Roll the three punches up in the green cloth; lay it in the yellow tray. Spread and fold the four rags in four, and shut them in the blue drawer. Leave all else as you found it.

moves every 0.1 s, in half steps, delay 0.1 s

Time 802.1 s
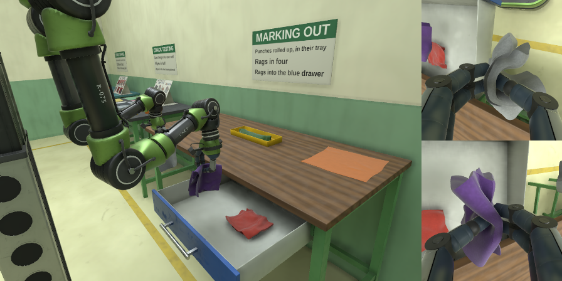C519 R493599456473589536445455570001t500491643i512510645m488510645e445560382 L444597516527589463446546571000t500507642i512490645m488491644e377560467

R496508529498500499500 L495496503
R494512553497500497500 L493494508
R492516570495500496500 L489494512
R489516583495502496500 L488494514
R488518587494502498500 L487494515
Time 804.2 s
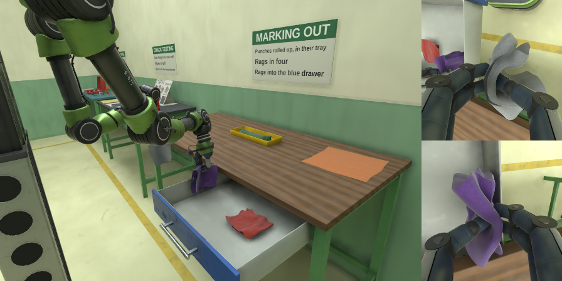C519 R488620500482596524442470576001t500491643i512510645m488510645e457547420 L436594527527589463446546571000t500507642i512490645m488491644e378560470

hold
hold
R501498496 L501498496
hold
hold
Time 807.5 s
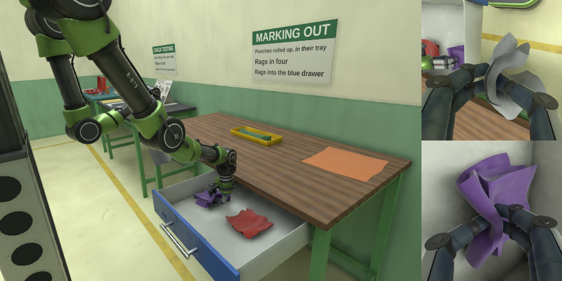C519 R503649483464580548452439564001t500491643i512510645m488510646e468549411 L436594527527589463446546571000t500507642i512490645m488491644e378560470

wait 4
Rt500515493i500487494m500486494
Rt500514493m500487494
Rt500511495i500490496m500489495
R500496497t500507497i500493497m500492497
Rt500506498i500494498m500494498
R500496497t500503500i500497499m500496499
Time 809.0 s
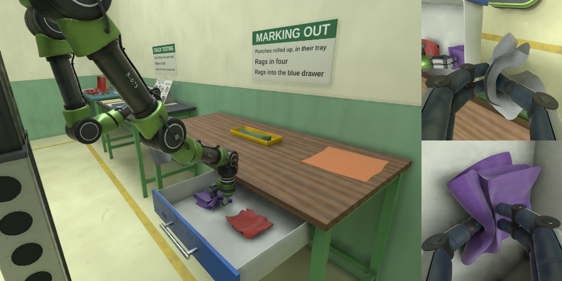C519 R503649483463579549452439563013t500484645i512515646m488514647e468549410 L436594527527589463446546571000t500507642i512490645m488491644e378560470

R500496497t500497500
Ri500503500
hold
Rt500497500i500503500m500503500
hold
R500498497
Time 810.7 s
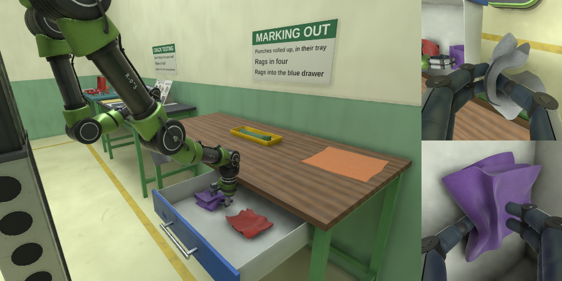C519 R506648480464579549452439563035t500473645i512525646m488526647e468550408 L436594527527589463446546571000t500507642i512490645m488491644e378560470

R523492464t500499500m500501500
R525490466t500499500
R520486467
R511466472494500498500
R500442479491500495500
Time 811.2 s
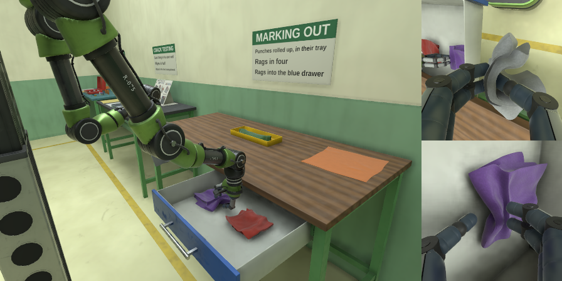C519 R510646474464580548452439564037t500472645i512527646m488526647e467552403 L436594527527589463446546571000t500507642i512490645m488491644e378560470

R491420486487500491500
R484410491485500490500
R482404493484500488500
R481404494484500488500
R483412496485500490500
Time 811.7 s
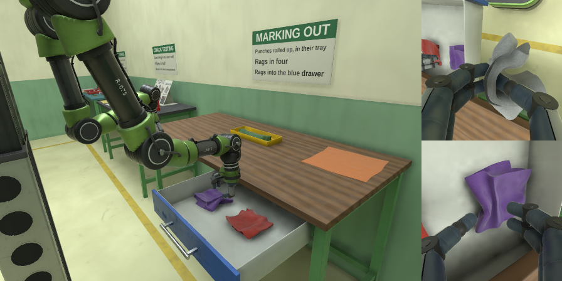C519 R508629471470586540448450569037t500472645i512527646m488526647e459555398 L436594527527589463446546571000t500507642i512490645m488491644e378560470

R485424495487500491500
R490448496
R493470496
hold
hold
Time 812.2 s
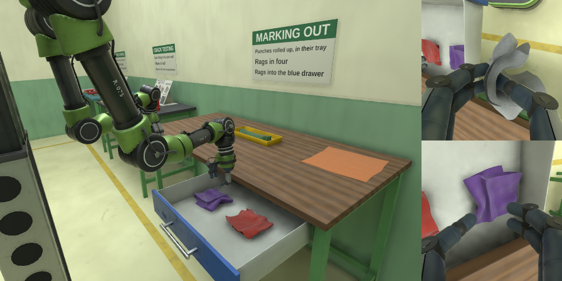C519 R506619471474590535446456572037t500472645i512527646m488526647e457556397 L436594527527589463446546571000t500507642i512490645m488491644e378560470

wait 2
R500504497 L498502499
R500516497e502516501 L498516499e502518501
R498532499e502534501 L498532499e502534501
R500542500e502546501 L498542499e502546501
R500538500e502542501 L500538497e502542501
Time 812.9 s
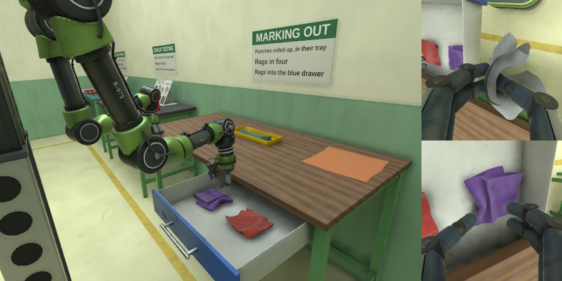C519 R506622471473590535446456572037t500472645i512527646m488526647e457560397 L436597527527589463446546571000t500507642i512490645m488491644e378564470

R500524500e502528501 L500524497e502528501
hold
hold
hold
L498500499
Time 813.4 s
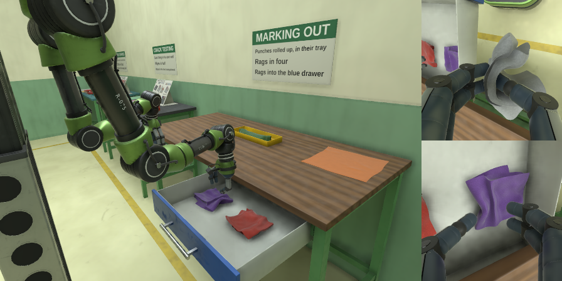C519 R506626471473590535446456572037t500472645i512527646m488526647e457563397 L436601527527589463446546571000t500507642i512490645m488491644e378567470

hold
hold
hold
hold
hold
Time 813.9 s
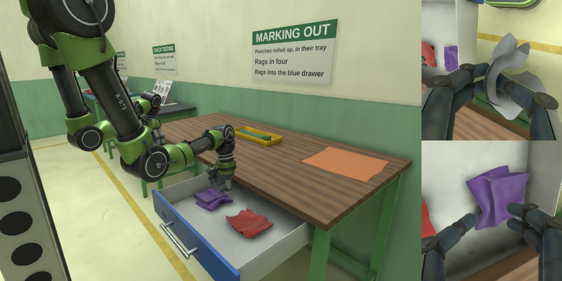C519 R506627471473590535446456572037t500472645i512527646m488526647e457563397 L436602527527589463446546571000t500507642i512490645m488491644e378567470

R500506506495500496500t500498500i500502500m500502500
R501514514491500492500t500496500i500504500m500504500
R502528531483500486500i500504500m500504500
R504542544475500481500t500496500i500504500m500504500
R504552551470500477500t500497500i500504500m500504500
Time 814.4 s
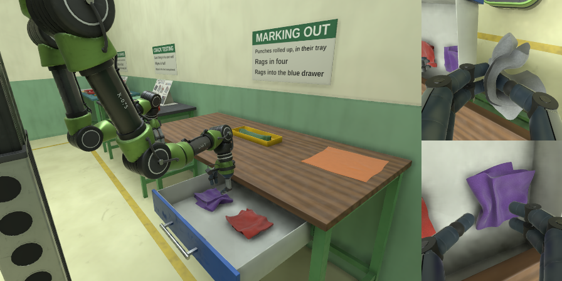C519 R507631475479594528444465575045t500468645i512530646m488530647e459562402 L436602527527589463446546571000t500507642i512490645m488491644e378567470

R505554549470500477500t500497500
R503550540473500479500
R501542530478500483500
R500532518484500488500t500499500i500501500m500501500
R499522510489500491500
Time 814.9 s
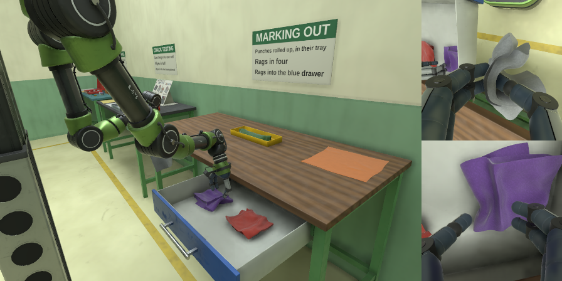C519 R508641482492599510441487580050t500466645i512533646m488533647e463554419 L436602527527589463446546571000t500507642i512490645m488491644e378567470

R499512504
hold
hold
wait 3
R498504499498500499500
R498508499
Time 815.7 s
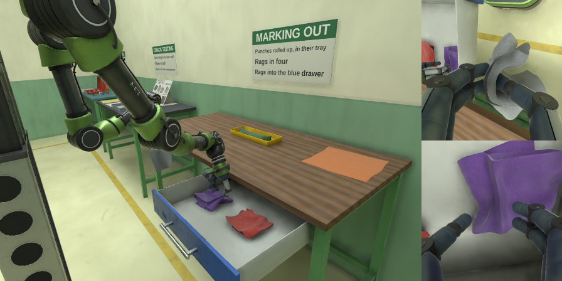C519 R508642483494600508441490580051t500465645i512534646m488533647e463552422 L436602527527589463446546571000t500507642i512490645m488491644e378567470

R498516499497500497500
R498524499497500497500
R497528500495500496500
R497530500495500496500
R498524499
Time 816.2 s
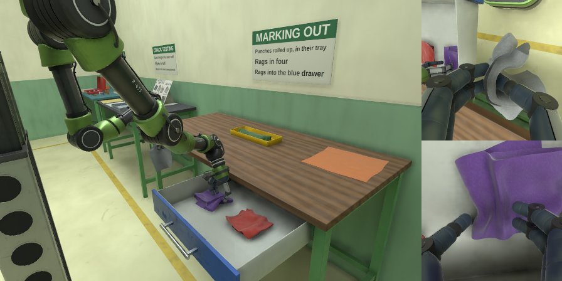C519 R508647483496600505440493580051t500465645i512534646m488533647e465548427 L436602527527589463446546571000t500507642i512490645m488491644e378567470

R497518497497498497500
hold
hold
R498500496500500500500
hold
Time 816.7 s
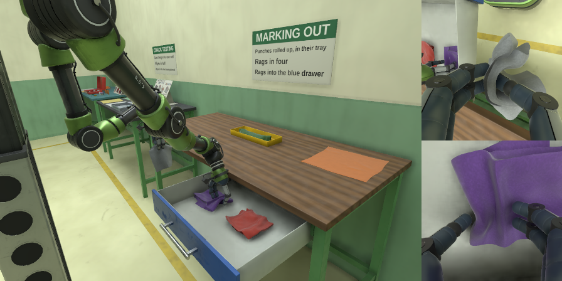C519 R507650483497600504440495580051t500465645i512534646m488533647e466545430 L436602527527589463446546571000t500507642i512490645m488491644e378567470

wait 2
R501498496t500502500i500498500m500498500
Rt500506499i500495499m500495499
R502498494t500502500i500499500m500498500
R504498493t500508498i500494499m500493499
R502498491t500502500i500498500m500497500
R502498491t500503500i500497500
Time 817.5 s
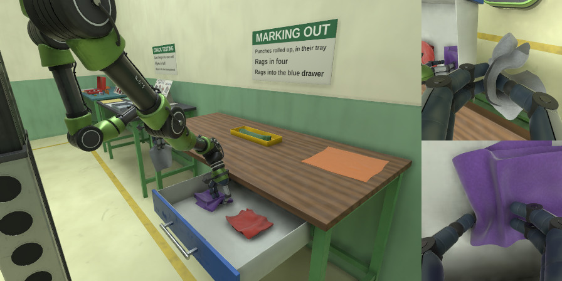C519 R508650483497600504440495580041t500471644i512529646m488529646e467546430 L436602527527589463446546571000t500507642i512490645m488491644e378567470

R502498491t500509498i500493499m500493498
Rt500503501i500497501m500496501
R502498494t500503501i500497501
R502498494t500501502i500497501m500497501
R502498494t500504501i500496500m500495500
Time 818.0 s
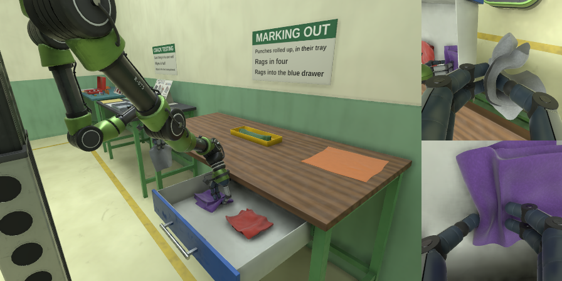C519 R509650482497600504440495580031t500476645i512525647m488524647e467547429 L436602527527589463446546571000t500507642i512490645m488491644e378567470

R501498493t500505500i500495500m500494500
R502498494t500505500i500495500m500495500
R502498494t500504500i500495500m500496500
Rt500501500i500498500m500499500
Rt500510497i500493498m500492498
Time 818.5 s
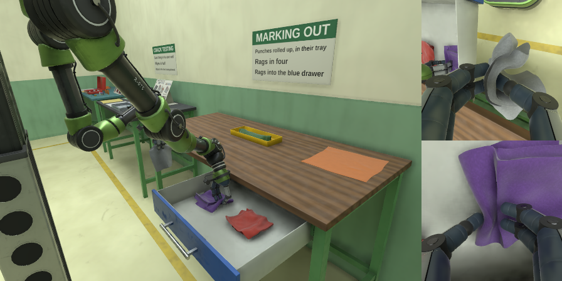C519 R509650481497600504440495580018t500482646i512518647m488517647e467547428 L436602527527589463446546571000t500507642i512490645m488491644e378567470

Rt500518492i500487495m500486495
Rt500521490i500484494m500482493
Rt500514493m500487495
R498498496t500511495i500490497m500488496
hold
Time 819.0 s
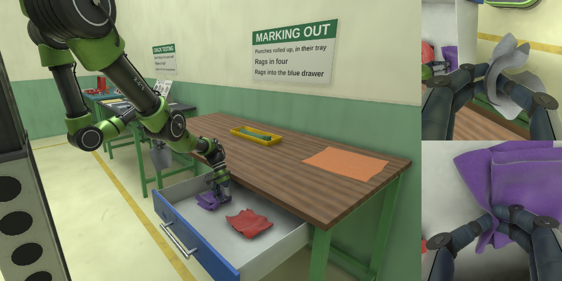C519 R509650481497600504440495580000t500494641i512509643m488509644e467547428 L436602527527589463446546571000t500507642i512490645m488491644e378567470

Rt500512494i500490496m500488495
Rt500513494i500490496m500488495
hold
R500498497
Ri500489495m500487494
Rt500513493
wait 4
R500494494503500503500
R502490491506500505500
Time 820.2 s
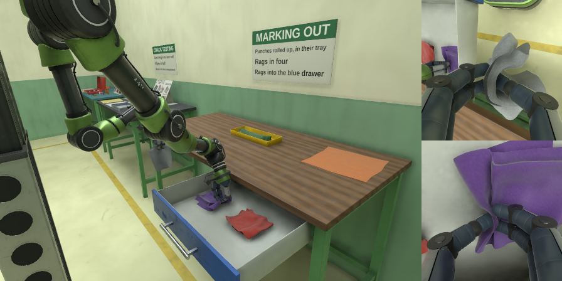C519 R509650481497600504440495580000t500495642i512509644m488508645e466548427 L436602527527589463446546571000t500507642i512490645m488491644e378567470

R505486488512500508500
R507482485515500510500
R510484482519500514500
R513486479525500517500
R515492476528500519500
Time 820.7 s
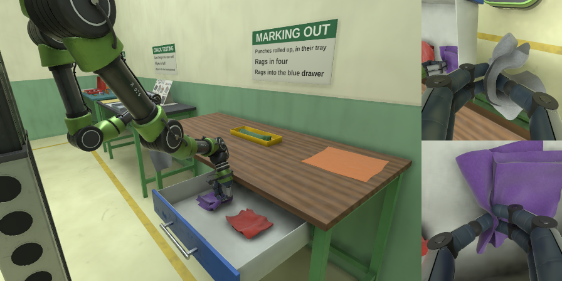C519 R511647479489598514441482579000t500495642i512509644m488508645e465554417 L436602527527589463446546571000t500507642i512490645m488491644e378567470

R517496475530500521500
R517500475530500521500
R515504476530500521500
R513506479527500518500
R512506484522500514500
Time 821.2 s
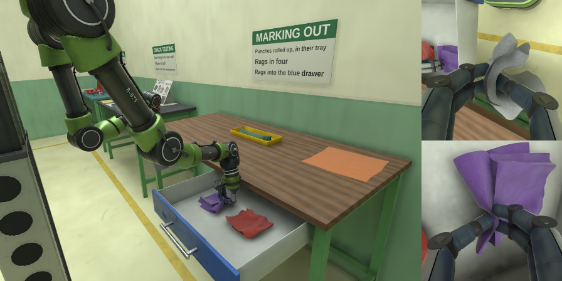C519 R514647475475591533445459573000t500495641i512508644m488508645e466558407 L436602527527589463446546571000t500507642i512490645m488491644e378567470

R506504490513500509500
hold
hold
hold
hold
R500502497503500503500
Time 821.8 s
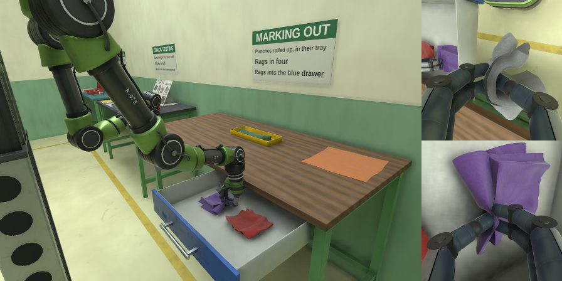C519 R515648474472588538447452570000t500495641i512508644m488508645e467559405 L436602527527589463446546571000t500507642i512490645m488491644e378567470

R498504496505500504500
R500508497506500505500
R498508499507500504500t500512494i500490496
R498506499507500504500t500511495m500488495
R498504499t500509496i500493497m500491496
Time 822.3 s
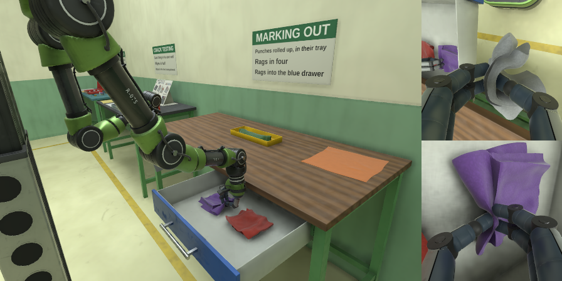C519 R515649474469586541448448568000t500495642i512508644m488508645e468558405 L436602527527589463446546571000t500507642i512490645m488491644e378567470

R500502497503500503500t500505498i500496498m500493497
R500500497t500504499i500497499m500495498
R500498497502500501500t500501500i500499500m500497499
Rt500495502i500503501m500502500
Rt500491503i500505502m500505501
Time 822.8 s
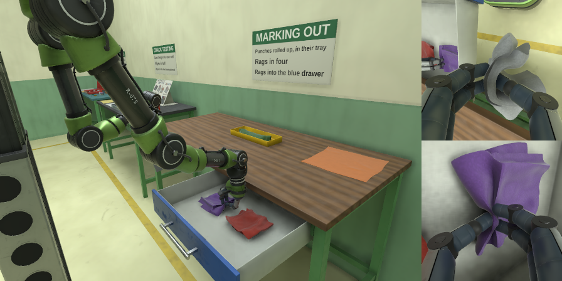C519 R515650474468585543449447568000t500493643i512509645m488509645e468558405 L436602527527589463446546571000t500507642i512490645m488491644e378567470

R500498497t500491503i500506502m500506501
Ri500504501
Rt500495501i500504501m500505501
Ri500503500
hold
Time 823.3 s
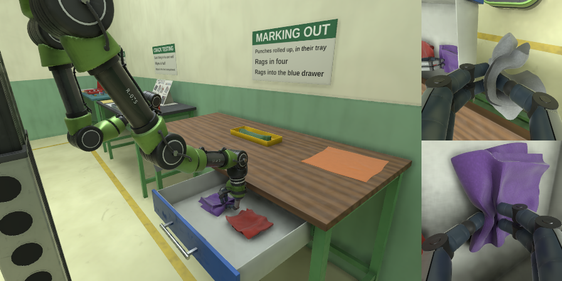C519 R515650473468585543449447568017t500482646i512516647m488516647e468558405 L436602527527589463446546571000t500507642i512490645m488491644e378567470

hold
Rt500497500i500503500m500503500
R500496497
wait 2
Rt500497500i500503500m500503500
R501494496
R504490493t500497500i500503500m500503500
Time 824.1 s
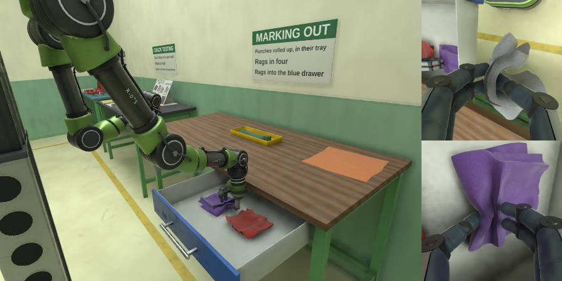C519 R515649473468585543449447568025t500478646i512520647m488520647e468558405 L436602527527589463446546571000t500507642i512490645m488491644e378567470

R506482487t500497500i500504500m500504500
R507474485t500497500
R506464487495500496500t500496500i500505500m500505500
R504454493491500492500i500503500m500503500
R497442500484500488500t500496500i500505500m500504500
